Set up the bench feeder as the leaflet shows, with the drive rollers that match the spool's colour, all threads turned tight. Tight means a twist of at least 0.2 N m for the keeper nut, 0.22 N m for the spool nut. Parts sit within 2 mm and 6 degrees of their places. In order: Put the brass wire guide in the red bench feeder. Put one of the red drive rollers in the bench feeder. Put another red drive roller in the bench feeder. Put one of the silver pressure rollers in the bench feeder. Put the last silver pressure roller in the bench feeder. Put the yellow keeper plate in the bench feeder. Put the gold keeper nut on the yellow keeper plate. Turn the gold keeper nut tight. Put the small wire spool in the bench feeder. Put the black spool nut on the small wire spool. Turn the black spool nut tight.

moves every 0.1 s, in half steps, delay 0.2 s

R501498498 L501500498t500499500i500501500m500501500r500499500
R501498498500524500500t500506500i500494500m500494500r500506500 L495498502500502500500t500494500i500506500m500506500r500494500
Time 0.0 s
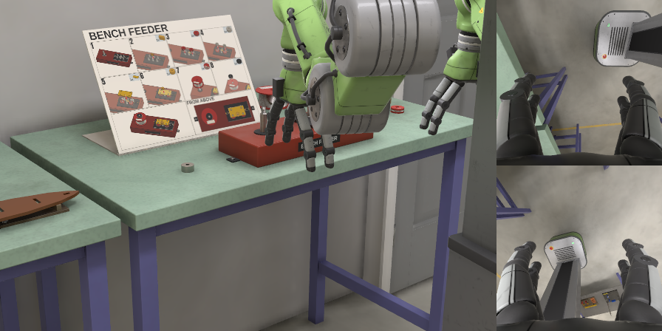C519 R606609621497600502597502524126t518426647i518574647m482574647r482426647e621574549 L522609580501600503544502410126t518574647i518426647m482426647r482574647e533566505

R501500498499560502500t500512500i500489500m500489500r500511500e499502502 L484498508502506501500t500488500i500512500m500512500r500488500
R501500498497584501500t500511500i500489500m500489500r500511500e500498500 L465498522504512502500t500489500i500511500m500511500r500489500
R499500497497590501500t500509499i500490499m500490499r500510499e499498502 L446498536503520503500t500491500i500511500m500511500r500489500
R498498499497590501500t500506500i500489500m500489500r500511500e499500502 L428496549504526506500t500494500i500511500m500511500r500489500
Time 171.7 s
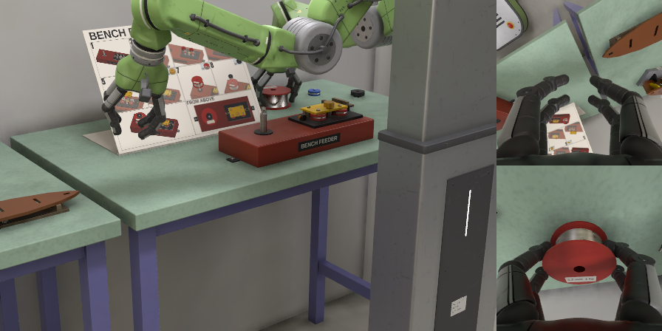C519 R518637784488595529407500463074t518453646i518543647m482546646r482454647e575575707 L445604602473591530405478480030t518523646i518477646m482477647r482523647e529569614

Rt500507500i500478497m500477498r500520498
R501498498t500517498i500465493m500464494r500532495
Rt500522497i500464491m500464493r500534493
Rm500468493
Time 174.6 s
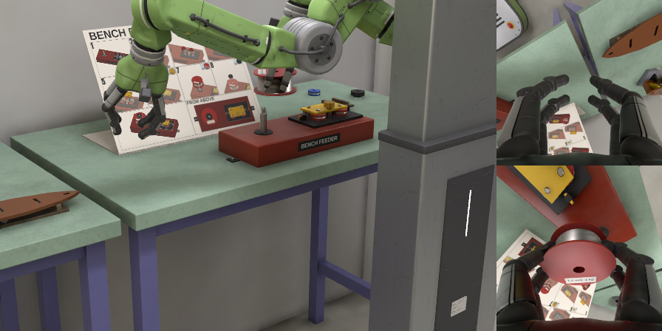C519 R515603690472596501497500400065t518459646i518540646m482542646r482458646e601576673 L445604602473591530405478480030t518523646i518477646m482477647r482523647e529569614

R490494470499490504500
hold
R502492497499498502500
hold
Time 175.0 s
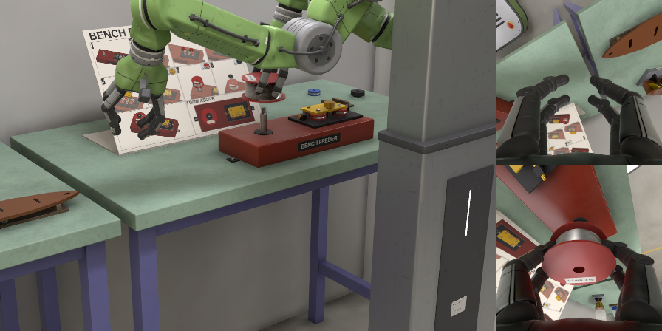C519 R509604678470595497511500401065t518459646i518540646m482542646r482458646e598577673 L444604602473591530405478480030t518523646i518477646m482477647r482523647e529569614

hold
hold
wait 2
R506504499
R506516499500500500500
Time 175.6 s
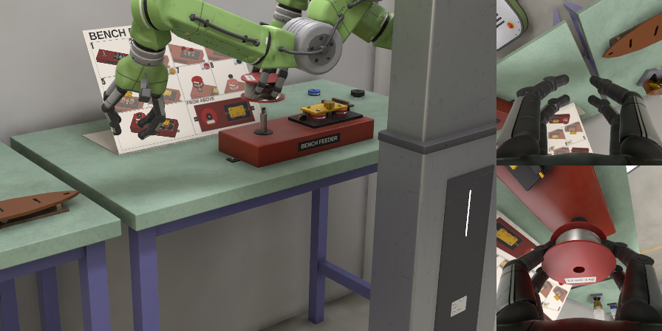C519 R509604678469595496512500401065t518459646i518540646m482542646r482458646e598577673 L445604602473591530405478480030t518523646i518477646m482477647r482523647e529569614

R506520499
R506518499500500500500
R506520499
R504522498
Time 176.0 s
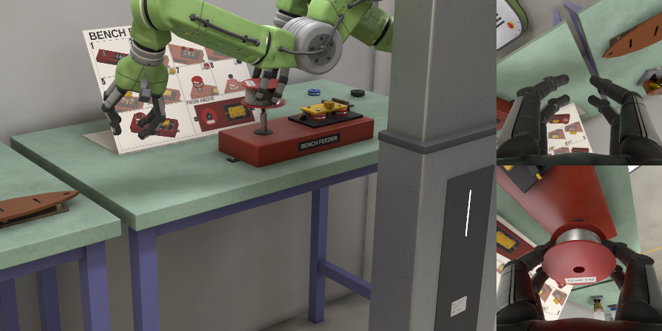C519 R509608678470595496512500401065t518459646i518540646m482542646r482458646e599578673 L445604602473591530405478480030t518523646i518477646m482477647r482523647e529569614

R503528500
R503536500
R504540501
R506534499
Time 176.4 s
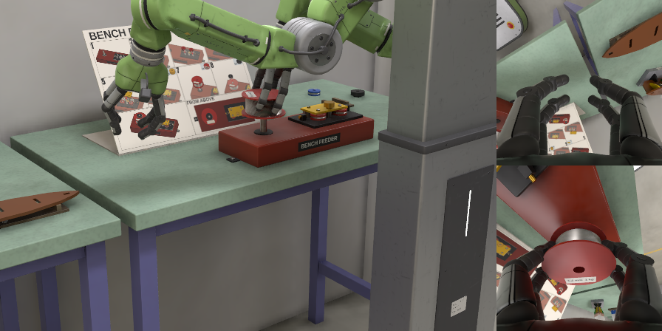C519 R509614678470595496512500401065t518459646i518540646m482542646r482458646e601580673 L445604602473591530405478480030t518523646i518477646m482477647r482523647e529569614

R504522498
R503512500
hold
Re503476500
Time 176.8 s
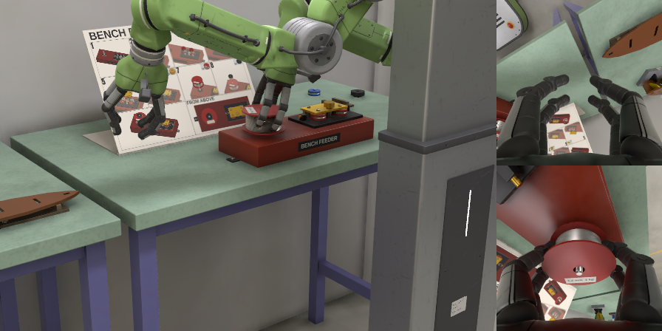C519 R509623678470595496512500401065t519459646i518540646m482542646r482458646e603582673 L445604602473591530405478480030t518523646i518477646m482477647r482523647e529569614

Re506478499 Le500502500
hold
hold
Rt500520496i501465491m501468493r501532494
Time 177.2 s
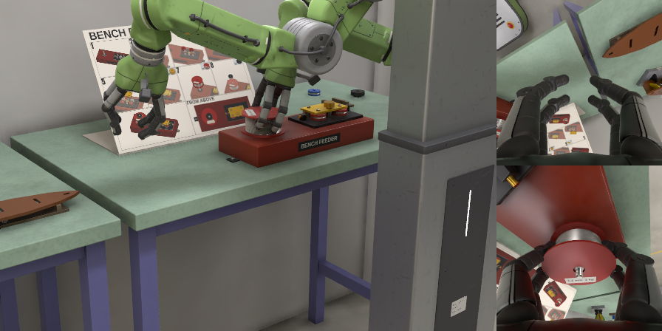C519 R509624678470595496512500401065t519459646i518540646m482542646r482458646e603581673 L445604602473591530405478480030t518523646i518477646m482477647r482523647e529569614

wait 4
R506496499
Ri501465491m501468494r501532495
Ri501465491m501468494r501532495
Ri501465491m501468494r501532495
Ri501465491m501468493r501532494
R503502500t499515498i501473495m501475496r501525497
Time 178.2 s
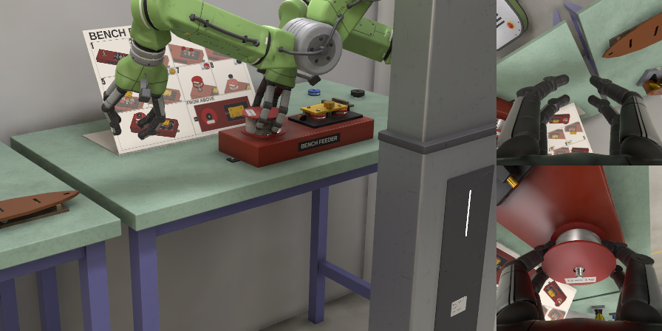C519 R509624678470595496512500401065t519459646i518540646m482542646r482458646e604580672 L444604602473591530405478480030t518523646i518477646m482477647r482523647e529569614

Rt500505500i500491499m500491500r500509500
Rt500499500i500501500m500500501r500500501
Rt500499500i500501500m500501500r500499500
Rt500499500i500501500m500501500r500499500
R503500500t500498500i500502500m500501500r500499500
Rt500495500i500506500m500504500r500496500
Rt500488500i500512500m500510500r500490500
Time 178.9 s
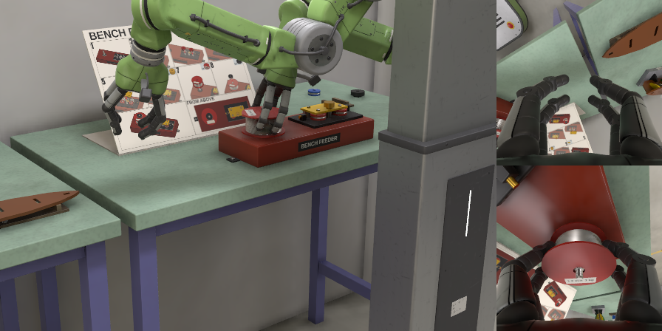C519 R509624678470595496512500401070t519456646i518543646m482545646r482454646e603580673 L445604602473591530405478480030t518523646i518477646m482477647r482523647e529569614

Rt500486500i500515500m500515500r500484500
Rt500485500i500516500m500515500r500485500
Rr500491500
Rr500497500
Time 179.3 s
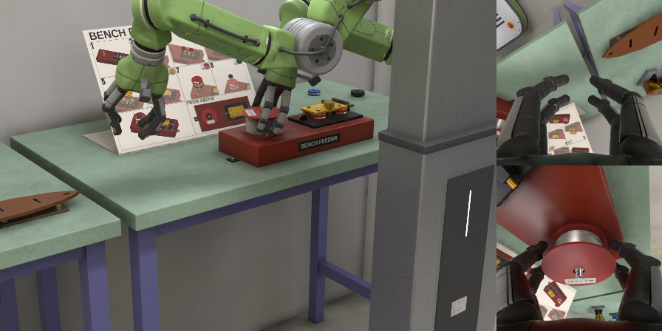C519 R510624678470595496512500401097t519443646i518556647m482557647r482441647e604580672 L445604602473591530405478480030t518523646i518477646m482477647r482523647e529569614

hold
hold
hold
hold
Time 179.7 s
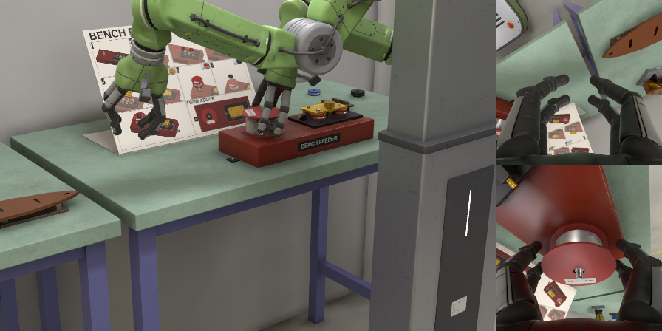C519 R510624678470595496512500401112t519436646i518564646m482564647r482436647e604580672 L445604602473591530405478480030t518523646i518477646m482477647r482523647e529569614

R503498500
R503488500
R500476500
R500460500
R502448501
R503446500
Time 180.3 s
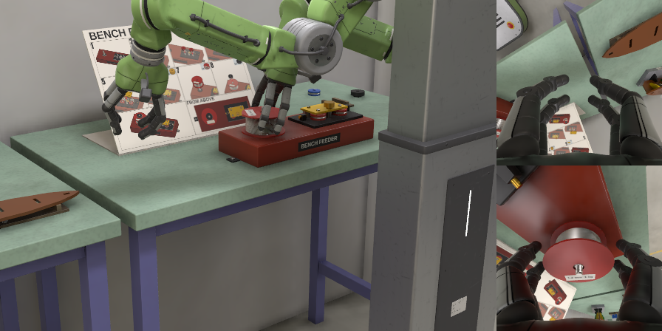C519 R510622678470595496512500401112t519435646i518564646m482564647r482436647e603580673 L445604602473591530405478480030t518523646i518477646m482477647r482523647e529569614

R501450498
R501470498
R502490501
R502498501
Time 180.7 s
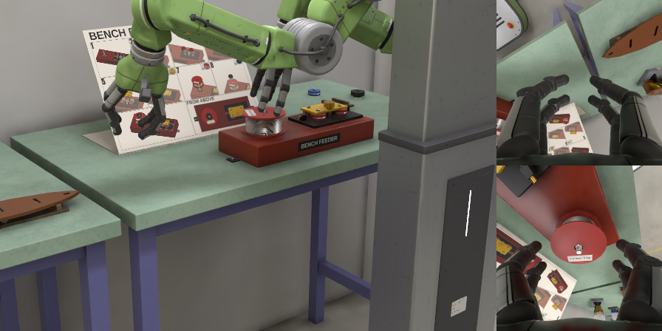C519 R510611678469595496512500401112t519435646i518564646m482564647r482436647e601577673 L445604602473591530405478480030t518523646i518477646m482477647r482523647e529569614

hold
R502500501t499504500i500497500m500497500r500503500
R504500511t499510500i500491500m500492500r500509500
R509498527500500497500t500513500i500488500m500488500r500512500
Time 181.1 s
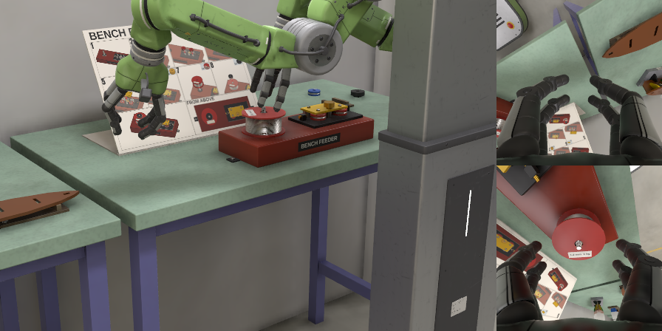C519 R510609678470595496512500401112t519435646i518564646m482564647r482436647e601576673 L445604602473591530405478480030t518523646i518477646m482477647r482523647e529569614

R515494554501498496500i500488500m500488500r500512500
R519492577501498496500t500505500i500488500m500488500r500512500
R523492593501500496500t500503500i500488500m500488500r500512500
R526492602502500494500t500505500i500488500m500488500r500512500
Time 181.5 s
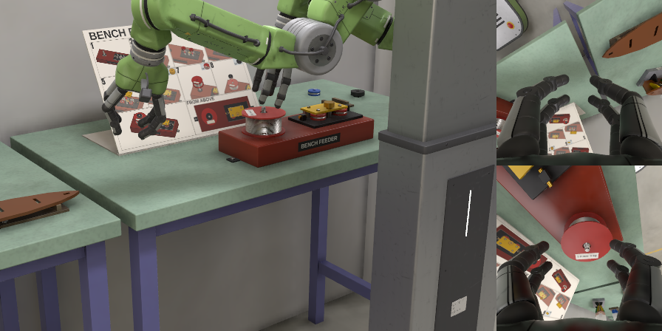C519 R511609684471596496513500401088t518448646i518552646m482552647r482447647e600576673 L445604602473591530405478480030t518523646i518477646m482477647r482523647e529569614

R526492608503498492500t500507500i500488500m500488500r500512500
R529496607503498492500t500509500i500488500m500488500r500512500
R532500604502500494500t500509500i500495500m500495500r500505500
R536502602502500494500t500511500i500496500m500495500r500505500
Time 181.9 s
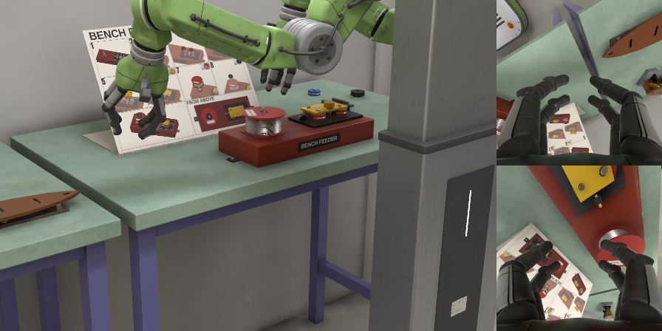C519 R516608705475597496514499401068t518454646i518538646m482538647r482462647e597573676 L445604602473591530405478480030t518523646i518477646m482477647r482523647e529569614

R541506601503498492500t500502500i500497499m500496499r500504499
R544510601503498492500t500508499i500484497m500484497r500516497
R546514598505500494500t500504500i500499500m500499500r500501500
R549518595505500494500
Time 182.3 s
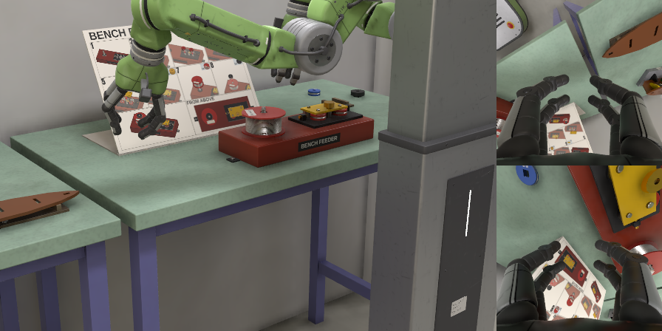C519 R524608727480598496515499401050t518465646i518531646m482531646r482469646e592570682 L445604602473591530405478480030t518523646i518477646m482477647r482523647e529569614

R552520594503500492500t500502501
R552522594502498494500
R553522593502498494500t500501500
R554522594503500492500
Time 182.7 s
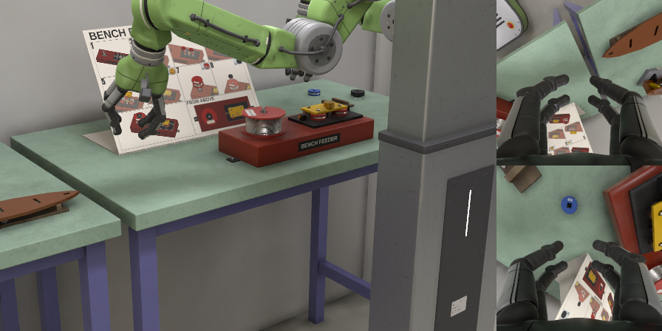C519 R534612748484599497516499401044t518469646i518529646m482528646r482472646e590568691 L445604602473591530405478480030t518523646i518477646m482477647r482523647e529569614

R556520592505500494500m500501500
R558520589505498494500
R563520585503498492500
R564520584503500492500
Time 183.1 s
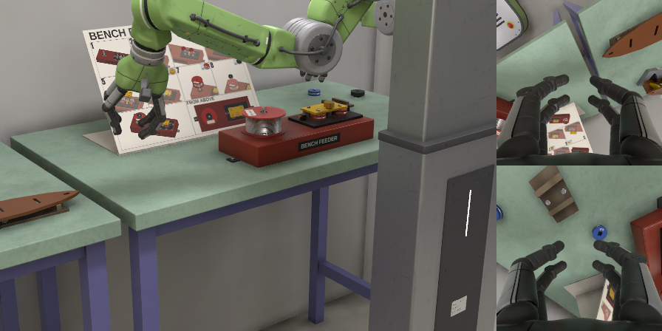C519 R545617768489599497517499401043t518470646i518530646m482529646r482471646e588566703 L445604602473591530405478480030t518523646i518477646m482477647r482523647e529569614

R568518582505500494500
R572518580505498494500
R575518577503498492500
R573518576
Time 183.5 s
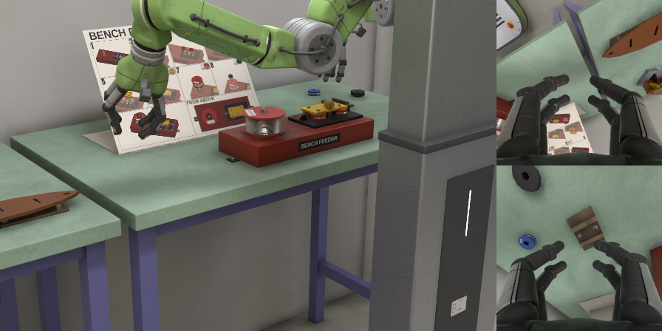C519 R559622787494600498518499402043t518470646i518530646m482530646r482471646e589563715 L445604602473591530405478480030t518523646i518477646m482477647r482523647e529569614

R570516570502500494500e515466559 Le500502500
R561512561505500494500
R545508544504498495500
R526504525
